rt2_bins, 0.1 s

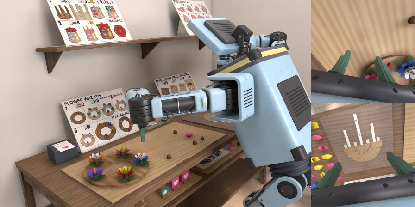R 424 -370 285, 0 0 -100, 0 100 0, 110. L 492 323 89, 0 1 -100, -79 61 0, 59. Base. Camera -467 1177 600, 68 -69 -26, -72 -69 -6

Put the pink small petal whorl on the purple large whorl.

0 128 128 128 128 128 128 0 123 109 126 128 128 126 120 128 128 128
